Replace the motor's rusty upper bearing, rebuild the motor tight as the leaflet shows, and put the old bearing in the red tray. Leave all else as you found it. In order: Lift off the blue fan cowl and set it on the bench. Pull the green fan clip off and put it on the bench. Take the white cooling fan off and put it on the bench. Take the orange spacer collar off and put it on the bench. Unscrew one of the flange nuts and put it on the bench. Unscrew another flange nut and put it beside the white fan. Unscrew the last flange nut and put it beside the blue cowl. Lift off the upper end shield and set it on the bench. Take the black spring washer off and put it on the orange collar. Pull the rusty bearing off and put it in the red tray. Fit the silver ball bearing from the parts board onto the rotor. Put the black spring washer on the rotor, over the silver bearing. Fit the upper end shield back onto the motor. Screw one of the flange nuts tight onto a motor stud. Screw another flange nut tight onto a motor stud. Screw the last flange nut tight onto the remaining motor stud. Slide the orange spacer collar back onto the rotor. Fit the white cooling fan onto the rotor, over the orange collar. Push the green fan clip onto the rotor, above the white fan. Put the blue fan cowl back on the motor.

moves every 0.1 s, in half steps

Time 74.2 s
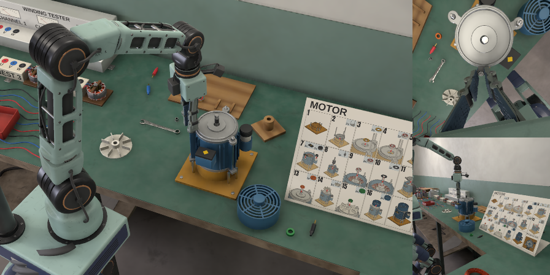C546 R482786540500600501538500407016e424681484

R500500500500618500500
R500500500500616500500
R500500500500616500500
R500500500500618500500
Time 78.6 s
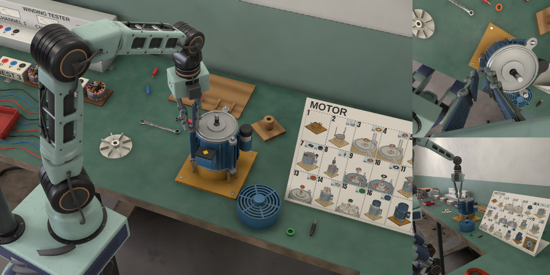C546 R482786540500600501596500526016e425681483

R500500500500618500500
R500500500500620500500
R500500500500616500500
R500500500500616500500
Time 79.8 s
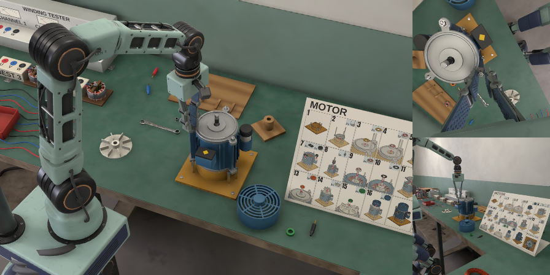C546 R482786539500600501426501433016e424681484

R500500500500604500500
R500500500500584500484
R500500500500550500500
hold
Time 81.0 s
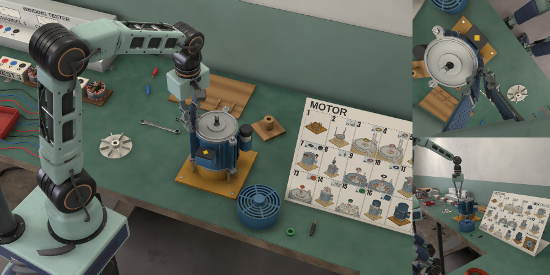C546 R483786540500600501429501429009e424681484

R500500500500384500500
R498500499500382500500
R498500499500382500500
R498500499500384500500
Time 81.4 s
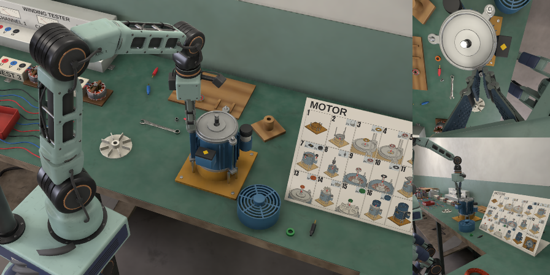C546 R483786540500600501511501401009e424681484

R498500499500384500500
R498500499500384500500
R498500499500382500500
R499500497500382500500
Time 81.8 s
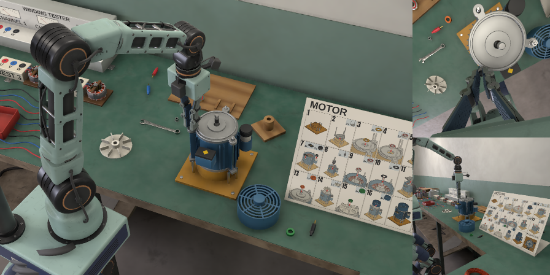C546 R483786540500600501584501446009e424681484

R499500497500382500500
R499500497500382500500e504498493
R499500497500382500500
R499500497500384500500
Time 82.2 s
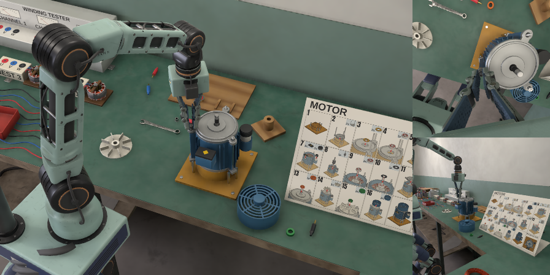C546 R482786540499600500595500531009e425681483

R499500497501382498500
R500500496501384498500
R502500496500398500500
R501500498500416500510
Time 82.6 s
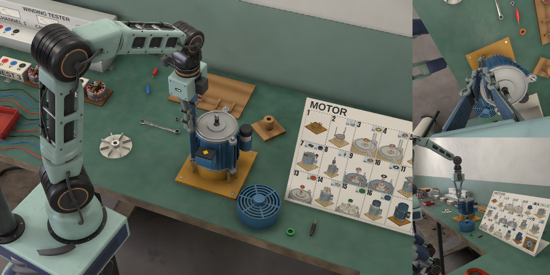C546 R482786540500600500543500590009e425681483

R501500498500452500507
R501500498500484500500
hold
R500500500500506500500
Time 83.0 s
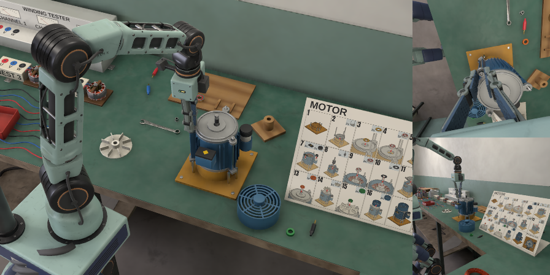C546 R482786540500600500530500595016e425681483

R500500500500536500500
R500500500500568500500
R500500500500596500500
R500500500500610500500
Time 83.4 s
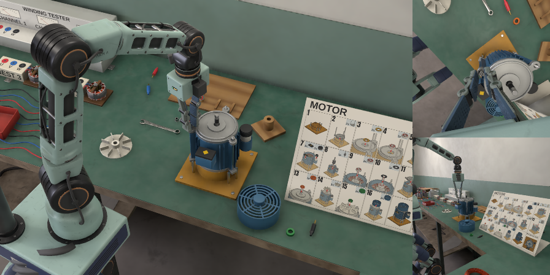C546 R482786540500600501576500565016e425681483

R500500500500616500500
R500500500500618500500
R500500500500618500500
R500500500499618502500
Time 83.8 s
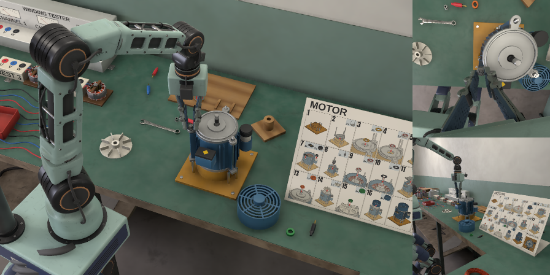C546 R482786539500600501598500481016e424681483

R500500500499616502500
R502500501500616500500
R500500500500616500500
R500500500500618500500
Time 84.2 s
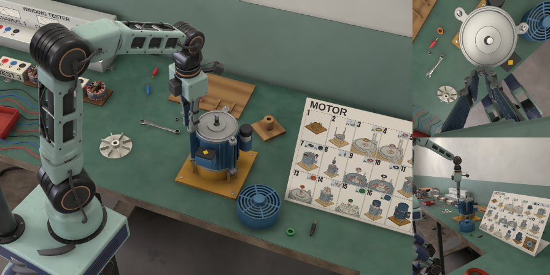C546 R482786540500600501548501412016e424681483

R500500500500618500500
R500500500500618500500
R500500500500616500500
R500500500500618500500
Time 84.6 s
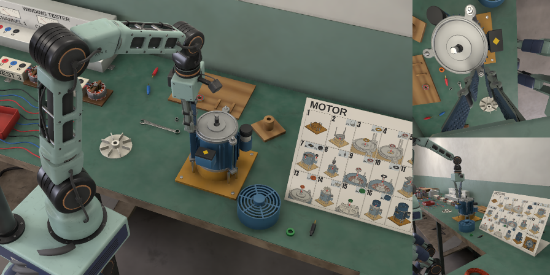C546 R482786540500600501462501408016e424681484

R500500500500618500500
R500500500500616500500
R500500500500602500500
R500500500500586500484
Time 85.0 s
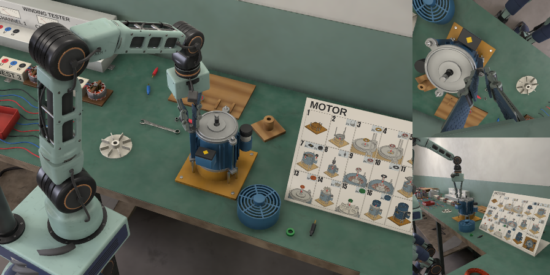C546 R482786540500600501406500465016e424681484

R500500500500550500500
hold
hold
hold
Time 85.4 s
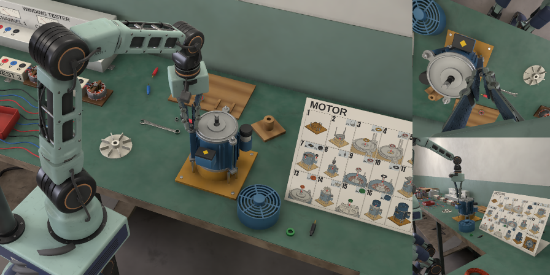C546 R482786540500600500402500478009e424681484

hold
hold
hold
R500500500500466500500
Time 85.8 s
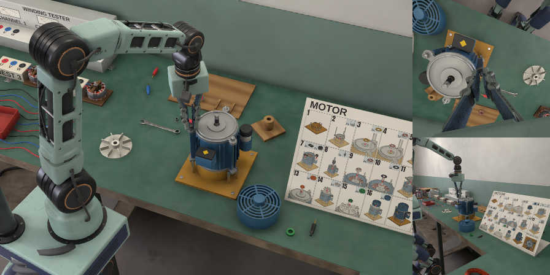C546 R482786540500600500403500475009e424681484

R500500500500428500500
R500500500500404500500
R500500500500390500500
R500500500500382500500
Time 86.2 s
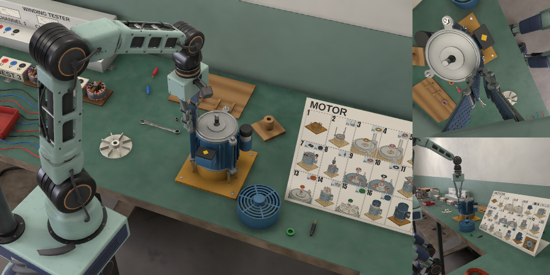C546 R483786540500600501447501415009e424681484

R498500499500382500500
R498500499500384500500
R498500499500384500500
R498500499500382500500
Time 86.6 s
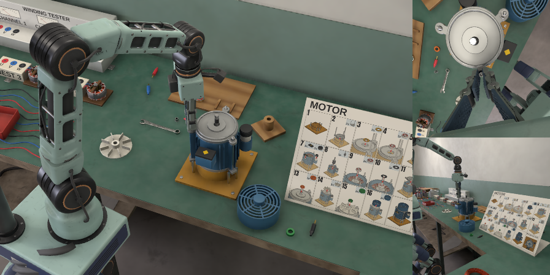C546 R483786540500600501533501406009e424681484

R498500499500382500500
R498500499500384500500
R499500497500382500500
R499500497500382500500
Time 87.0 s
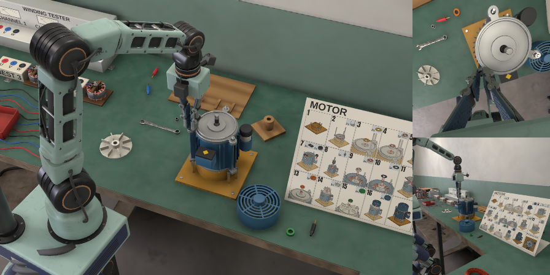C546 R482786540500600501594500466009e424681484

R499500497500382500500
R499500497500384500500
R499500497500384500500e506500494
R499500497500382500500
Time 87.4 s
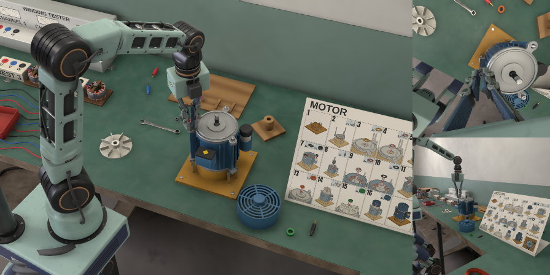C546 R482786540500600501586500552009e425681483

R501500498500384500500
R501500498500398500500
R501500498500418500510
R501500498500450500507
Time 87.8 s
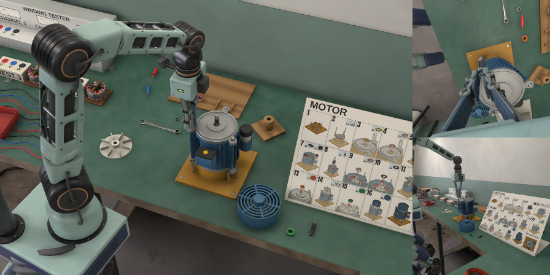C546 R482786540500600500533500595011e425681483

hold
hold
R500500500501506498500
R500500500501534498500
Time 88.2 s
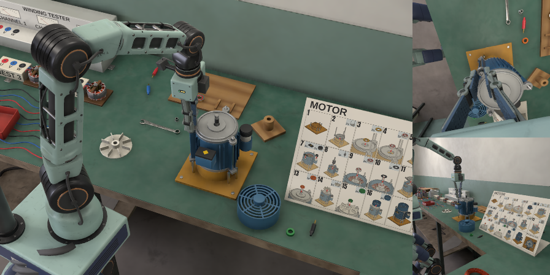C546 R482786539500600501535499594016e425681483

R500498500500568500500
R500500500499594502500
R500500500499610502500
R500500500500618500500
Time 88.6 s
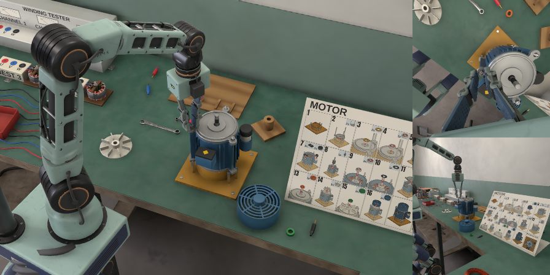C546 R482786540500600500588500547016e425681483

R500500500500620500500
R500500500500618500500
R500500500500616500500
R500500500500616500500
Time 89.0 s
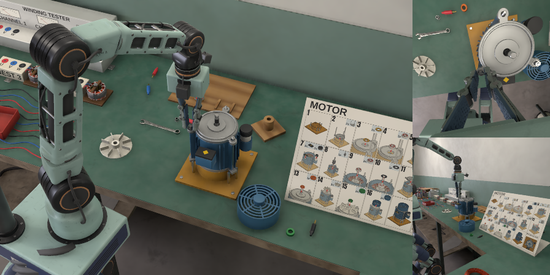C546 R482786539500600501592500460016e424681483

R500500500500618500500
R500500500499616502500
R500500500499618502500
R500500500500618500500
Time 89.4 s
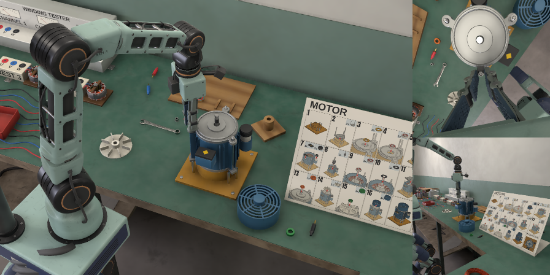C546 R482786540500600501527501404016e424681483

R500500500500616500500
R500500500500618500500
R500500500500618500500
R500500500500618500500
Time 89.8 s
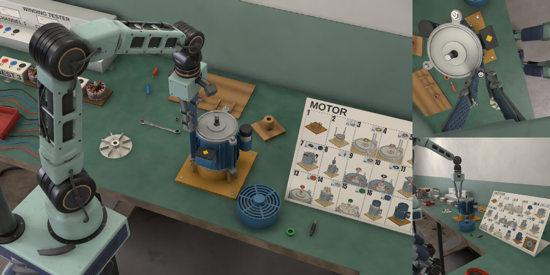C546 R482786539500600501442501419016e424681484

R500500500500616500500
R500500500500602500500
R500500500500584500484
R500500500500548500500
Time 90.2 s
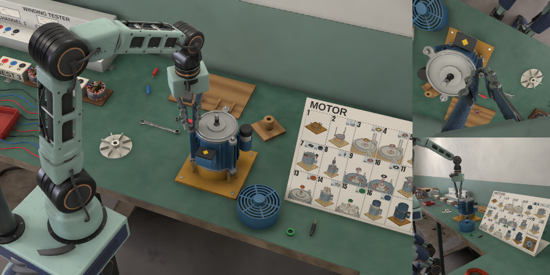C546 R482786539500600501403500475011e424681484

R500500500500516500500
hold
hold
hold
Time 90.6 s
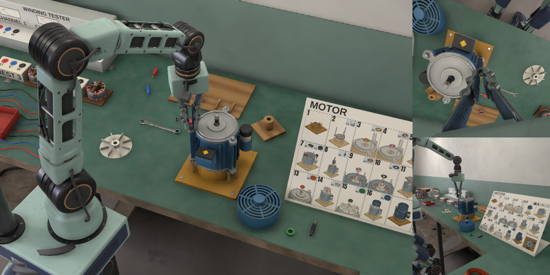C546 R482786539500600501402500478009e424681484

R500500500500494500500
R500500500500466500500
R500500500500432500500
R500500500500406500500
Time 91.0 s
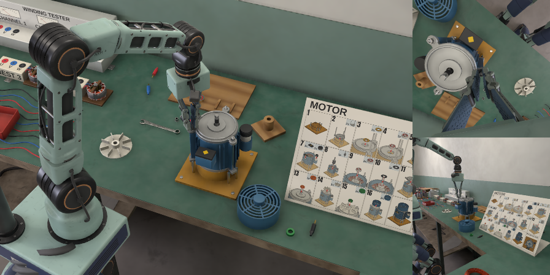C546 R482786540500600501417501445009e424681484

R500500500500390500500
R498500499500386500500
R498500499500382500500
R498500499500382500500
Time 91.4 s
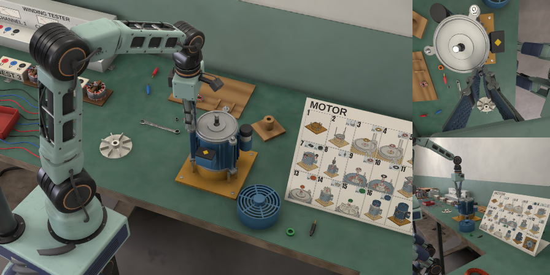C546 R483786540500600501489501401009e424681484

R498500499500384500500
R498500499500384500500
R498500499500384500500
R498500499500382500500
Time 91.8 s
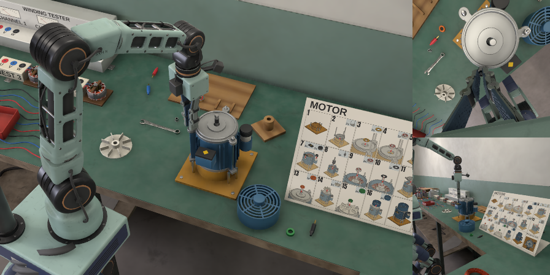C546 R483786540500600501570501429009e424681484

R499500497500382500500
R499500497500384500500
R499500497500384500500
R499500497500382500500
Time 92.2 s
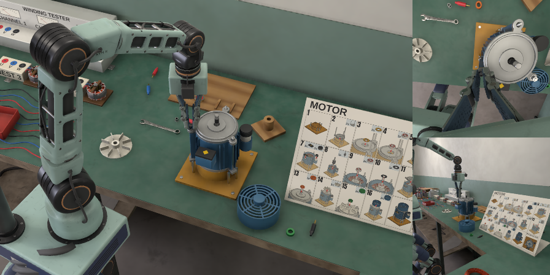C546 R482786540500600501600500510009e424681483

R499500497500382500500
R499500497500384500500
R499500497500386500500
R501500498500398500500e506500494
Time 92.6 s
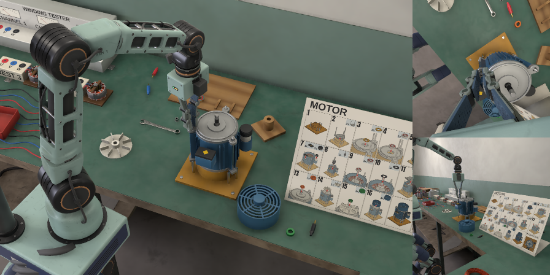C546 R482786540500600501557500582009e424681483

R501500498500416500510
R501500498500450500507
hold
R500500500
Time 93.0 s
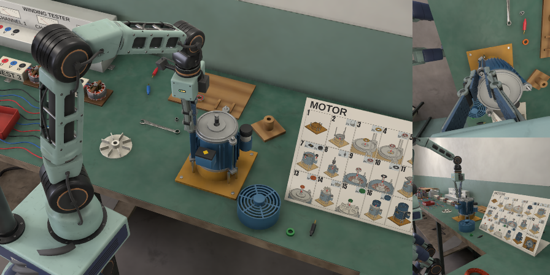C546 R482786540500600500529500596016e425681483

hold
hold
R500500500500536500500
R500500500500572500500
R500500500500594500500
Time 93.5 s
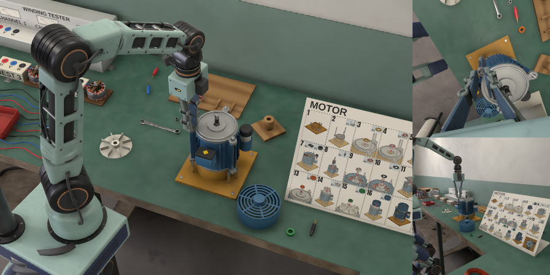C546 R482786540500600501561500579016e425681483

R500500500500610500500
R500500500500616500500
R500500500498618499500
R500500500498618499500
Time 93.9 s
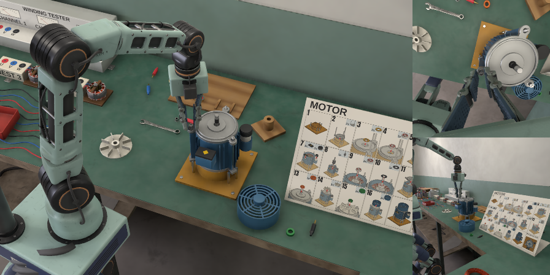C546 R482786539500600500600500503016e425681483

R500500500500616500500
R500500500502616501500
R500500500500616500500
R500500500500618500500
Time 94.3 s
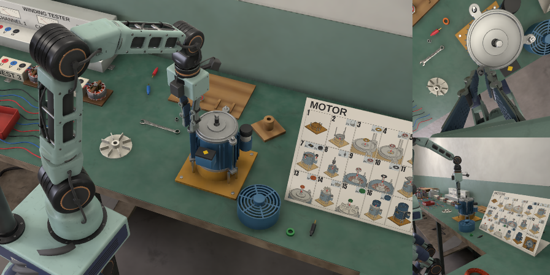C546 R482786539500600500566500424016e424681483

R500500500500618500500
R500500500500616500500
R502500501500618500500
R500500500500616500500
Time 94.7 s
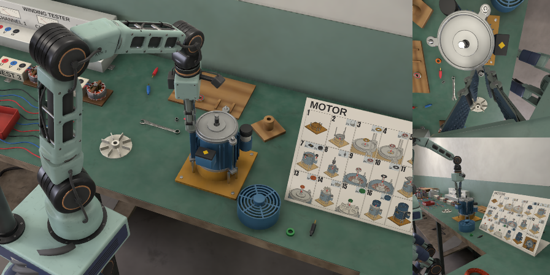C546 R482786540500600500483500401016e424681483

R500500500500618500500
R500500500500618500500
R500500500500616500500
R500500500500602500500
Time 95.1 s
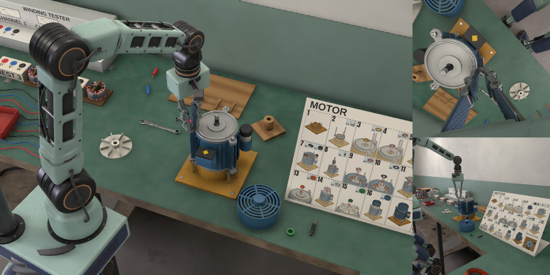C546 R482786540500600500414500449016e424681484

R500500500500582500484
R500500500500550500500
R500500500500518500500
hold
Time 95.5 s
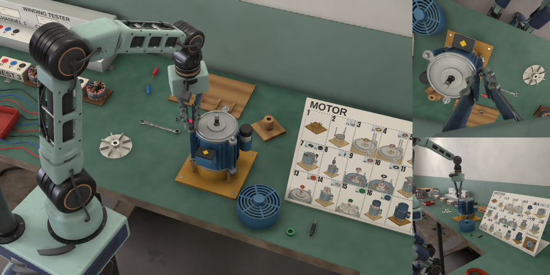C546 R482786540500600500402500478010e424681484

hold
hold
R500500500500494500500
R500500500500464500500
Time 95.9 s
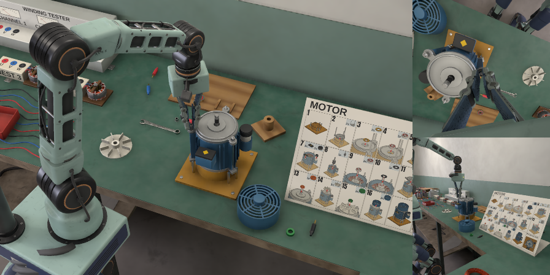C546 R482786540500600500404500473009e424681484

R500500500500432500500
R500500500500406500500
R500500500502390501500
R498500499502384501500
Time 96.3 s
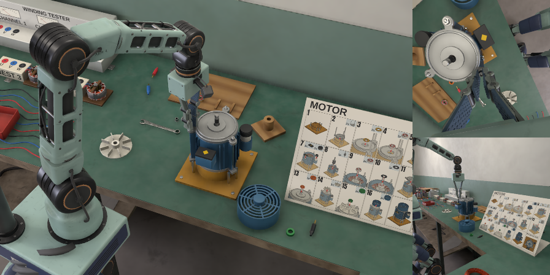C546 R483786540500600501447500415009e424681484

R498500499500382500500
R498500499500382500500
R498500499500384500500
R498500499500384500500
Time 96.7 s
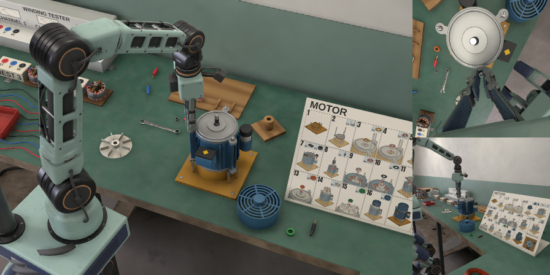C546 R483786540500600501532501405009e424681484

R498500499500382500500
R498500499500382500500
R499500497500384500500
R499500497500382500500
